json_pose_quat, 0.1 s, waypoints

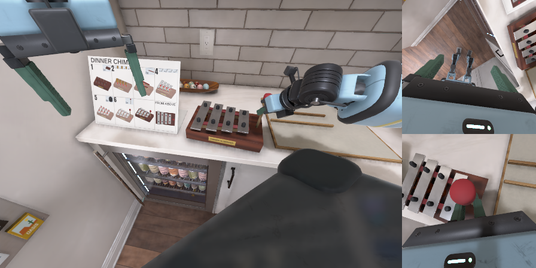R 411 -461 136, 61 -16 -78, -27 -96 -1, 18. L 432 -5 318, 0 0 -100, 0 -100 0, 110. Base. Camera 167 -41 437, 61 -36 -71, -51 -86 0
{"right": {"position": [0.411, -0.461, 0.136], "rotation": [0.042, 0.934, -0.128, 0.332], "gripper": 0.018}, "left": {"position": [0.432, -0.005, 0.318], "rotation": [0.001, 1.000, 0.001, 0.000], "gripper": 0.110}, "base": [0.000, 0.000, 0.000]}

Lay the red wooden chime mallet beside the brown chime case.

{"right": {"position": [0.394, -0.451, 0.156], "rotation": [0.043, 0.933, -0.127, 0.334], "gripper": 0.040}}
